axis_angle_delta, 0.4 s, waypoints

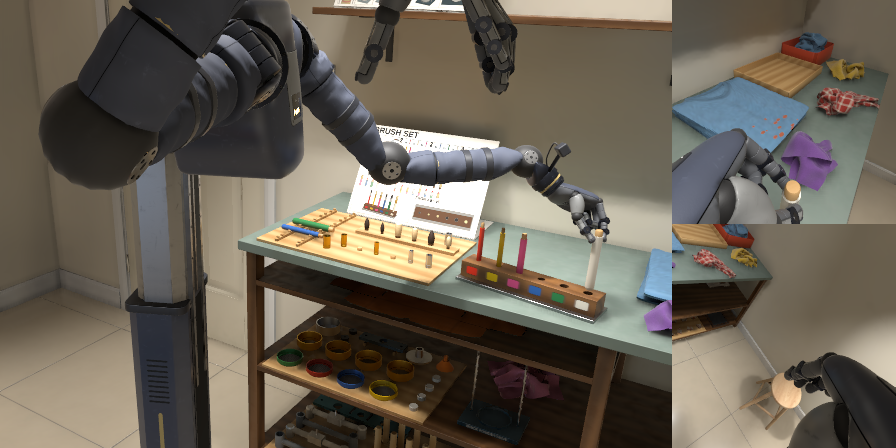R 316 -469 582, 0 0 -100, 100 0 0, 96, tips 15 -12 123, 21 106 124, 4 106 125, -13 107 122, -28 104 102. L 742 268 180, 26 -61 -75, -91 -41 1, 6, tips 16 -32 124, 16 -62 125, 7 -44 65, -10 -41 58, -22 -41 52. Base. Camera 282 -1073 643, -7 94 -33, 100 9 3

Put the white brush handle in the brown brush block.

right position: 0.0 0.0 0.0
left position: -0.1 -0.1 -0.6; rotation: 0.95 0.31 -0.03 0.7; gripper: 0.0; thumb: 0.0 -0.6 -0.1; index: 0.1 0.7 -0.2; middle: 0.0 0.0 0.1; ring: 0.0 0.0 0.0; little: 0.0 0.0 0.0
base: 0.0 0.0 0.0
